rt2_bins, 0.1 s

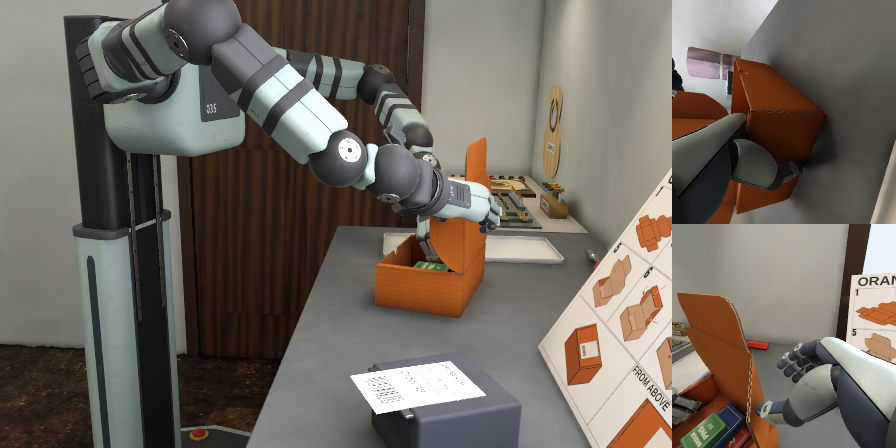R 600 -130 171, -15 80 -58, 97 23 7, 44, tips 12 11 104, 18 67 105, 3 68 105, -11 68 102. L 534 94 18, 46 -2 -89, 3 100 -1, 3, tips 12 -29 104, 17 -45 103, 5 -45 104, -10 -47 101. Base. Camera 737 -1059 390, -33 91 -25, 94 34 1

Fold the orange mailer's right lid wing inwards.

0 125 134 127 130 130 124 114 128 128 128 128 128 128 128 128 128 128 128 128 128 128 128 128 128 128 255 128 128 128 128 128 128 128 128 128 128 128 128 128 128 128
